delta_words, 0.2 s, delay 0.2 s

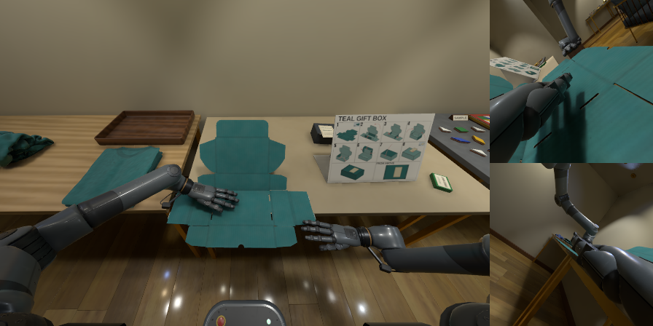R 276 649 220, -61 78 8, -78 -62 12, 27, tips 58 103 74, 33 141 99, 6 152 102, -22 144 97. L -128 620 355, 29 96 -1, -95 29 8, 26, tips 58 -103 74, 33 -140 100, 6 -153 101, -22 -144 97. Base. Head 0 45. Camera 1380, 0 71 71, 100 0 0

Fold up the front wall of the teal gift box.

R left 41 down 51 near 54 tipaway 1 ccw 5 tipleft 11 open 1i500503496m500501500r500499501 L left 3 down 30 away 5 cw 5 open 1t499499500i500497496m500500500r500500500 B500500500
